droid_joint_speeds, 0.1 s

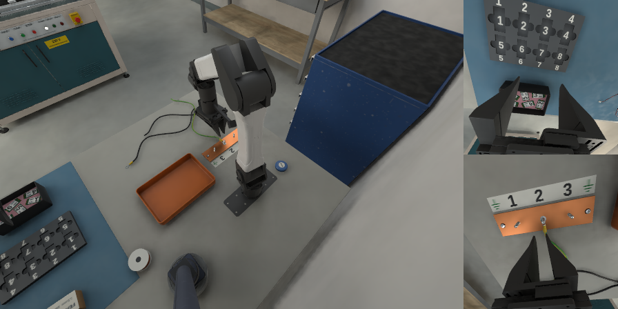R joints -14 9 114 60 92 -15, 291 -373 42, -7 -1 -100, -2 100 -1, 19. L joints 1 28 74 81 91 0, 399 297 105, -6 2 -100, 2 100 2, 75. Camera -108 -49 635, 41 -39 -82, -69 -73 0

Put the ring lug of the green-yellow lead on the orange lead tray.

[0.03, 0.00, 0.23, -0.26, -0.02, 0.12, 0.75, 0.00, 0.00, 0.00, 0.00, 0.00, 0.00, 0.00]
